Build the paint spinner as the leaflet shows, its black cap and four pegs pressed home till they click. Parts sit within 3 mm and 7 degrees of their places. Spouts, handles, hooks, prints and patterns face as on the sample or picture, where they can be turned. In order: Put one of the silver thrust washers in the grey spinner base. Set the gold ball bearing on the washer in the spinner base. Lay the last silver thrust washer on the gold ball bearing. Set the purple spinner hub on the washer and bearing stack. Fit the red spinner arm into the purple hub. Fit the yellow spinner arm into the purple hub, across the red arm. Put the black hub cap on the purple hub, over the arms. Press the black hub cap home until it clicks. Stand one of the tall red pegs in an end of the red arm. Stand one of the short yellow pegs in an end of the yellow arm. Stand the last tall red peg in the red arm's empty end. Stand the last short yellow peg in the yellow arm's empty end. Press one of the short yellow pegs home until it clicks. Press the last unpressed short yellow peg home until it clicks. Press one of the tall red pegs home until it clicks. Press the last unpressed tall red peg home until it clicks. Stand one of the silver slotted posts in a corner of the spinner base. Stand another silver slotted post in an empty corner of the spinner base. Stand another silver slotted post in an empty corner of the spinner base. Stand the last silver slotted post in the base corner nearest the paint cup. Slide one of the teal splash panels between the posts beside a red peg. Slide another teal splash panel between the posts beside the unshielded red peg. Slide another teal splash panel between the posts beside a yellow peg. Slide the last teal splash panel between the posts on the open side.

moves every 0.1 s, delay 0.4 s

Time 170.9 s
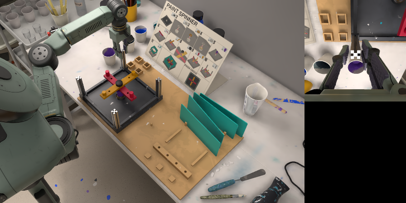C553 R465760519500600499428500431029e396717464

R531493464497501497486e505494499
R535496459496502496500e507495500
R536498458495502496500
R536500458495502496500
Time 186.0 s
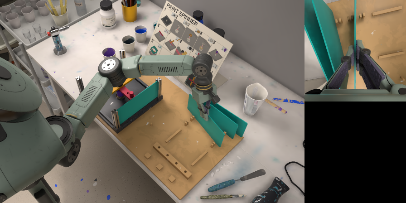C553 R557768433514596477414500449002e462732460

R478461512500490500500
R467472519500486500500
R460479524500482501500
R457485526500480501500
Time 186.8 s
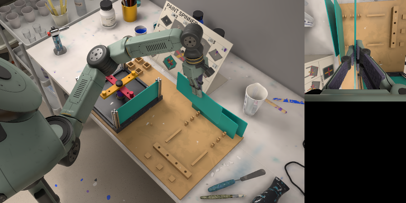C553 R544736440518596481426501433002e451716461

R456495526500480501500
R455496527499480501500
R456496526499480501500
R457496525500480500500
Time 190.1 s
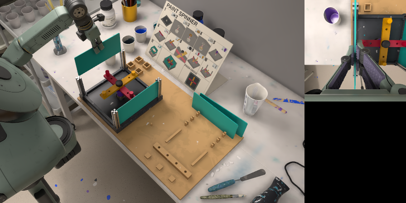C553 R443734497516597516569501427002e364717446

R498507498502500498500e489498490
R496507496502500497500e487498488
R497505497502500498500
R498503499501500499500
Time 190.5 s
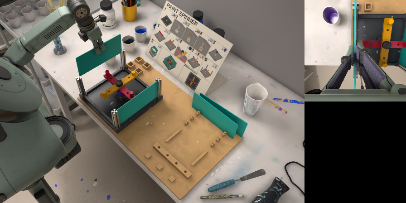C553 R444736498516598515569500427002e365717447

hold
hold
hold
R500504500
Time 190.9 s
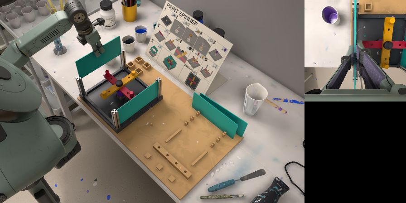C553 R442739497518597518569501427002e360717443

R500510500
R500519500
R500526500
R500530500
R500532500
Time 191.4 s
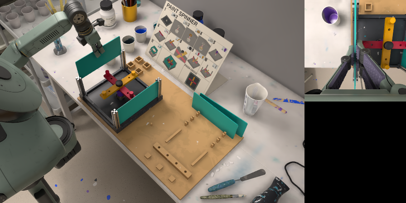C553 R443740497519596518569501427002e360717443

R500531500
R500530499
R500522500
R499514500
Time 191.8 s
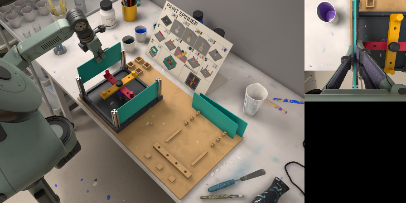C553 R443750497519597518569501427002e358722443

R500507500
R500503500500500500510
R500501500500500500508
hold
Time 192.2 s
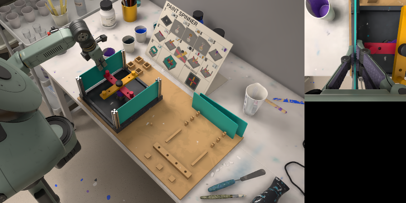C553 R443761497519596519569501427002e356728443

hold
R500499500
R500493500
R500486500
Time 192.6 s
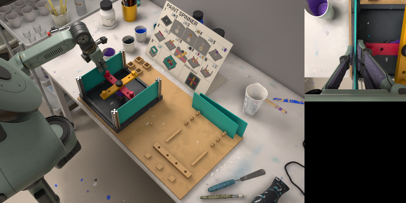C553 R442763497519596518569501427011e355729443

R500477500
R502472499500499500500
R510474496499494501500
R521482491497487502496
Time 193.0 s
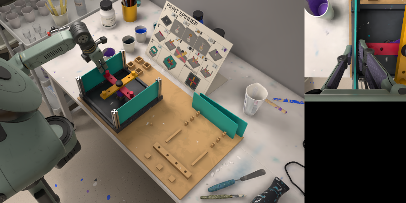C553 R442763497519596518569501427014e355729443

R534490485495479504500
R544494481494474504500
R549496478493472504500
R551497478493472504500e553485525
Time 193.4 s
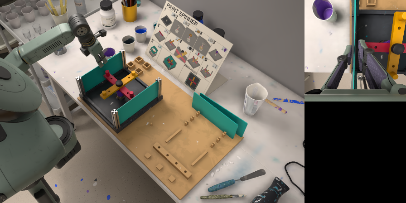C553 R444752496518597519571500430014e358723444

R552498477492474503500e554493525
R553500477492475502500e553492519
R552500477492476501500
R553500476491478500500
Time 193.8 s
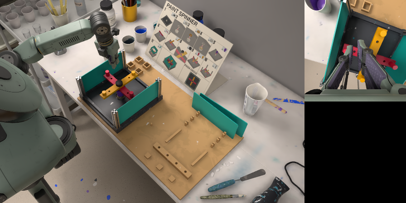C553 R460749489507599515590500457010e374710450

R553501477491479499500e549507514
R553501477492480499500e549512513
R553502477492481498500
R552501477492483498500
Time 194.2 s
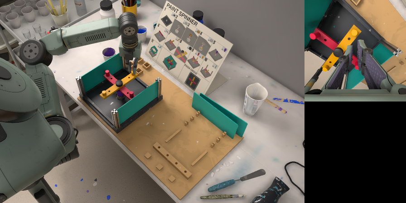C553 R482749480499600504600501492010e396705459

R552501477492483497500
R553501477492484496500
R553502477492485496500
R553502477492485496500
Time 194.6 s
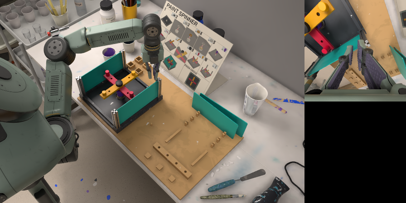C553 R504749471501600492598501520010e416708463

R554503477492485495500
R552503478493487494500
R553503478494487494500
R554504477494487494500
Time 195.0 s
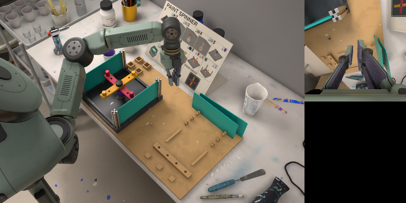C553 R526749462507598481591501542010e434709463

R552505478494488494500
R552506479494489493500
R546508482495491494500
R538510485496492495500
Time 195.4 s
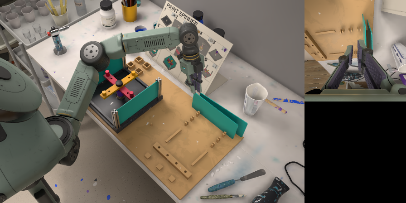C553 R548751452518595473581501559010e449712460

R523511491497495496500
R510511497499498497500
R502508501
hold
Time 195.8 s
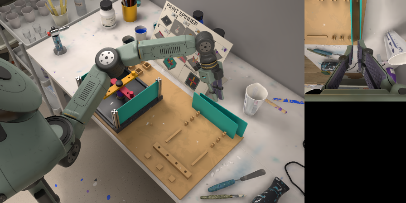C553 R569753443529591469571501571010e463716455

hold
hold
hold
R500505500
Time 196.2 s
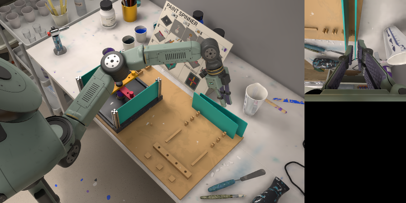C553 R575757441534589468568501574010e466719454

R500511500
R500520500
R500524500
R500522500
R500515500
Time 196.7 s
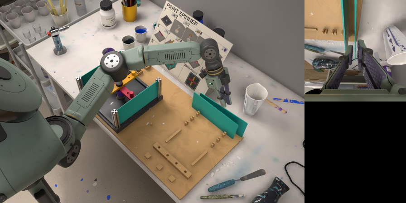C553 R575758441534589468568500574010e466719454

R500508500
R500504500
hold
R500501500500501500490
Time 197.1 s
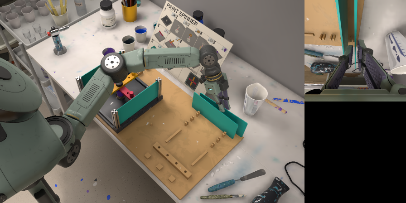C553 R575767441534589468568500574010e465723456

hold
hold
hold
hold
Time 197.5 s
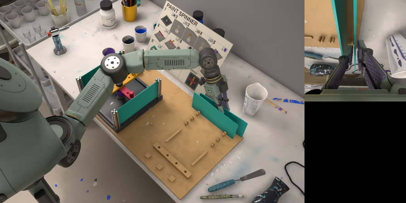C553 R576769441534589468568500574010e465724456

hold
R500498500
R500492500
R500483500
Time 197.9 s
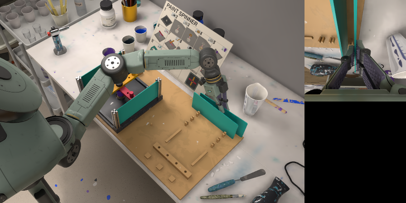C553 R576769441534589468568500573003e465724456

R500472500
R500462500
R500455500
R499453500
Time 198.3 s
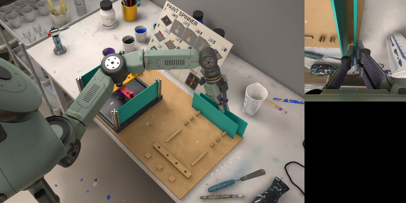C553 R576768441534589468568500573002e465723456

R493459504
R486468509
R473475519
R462480525e467495517
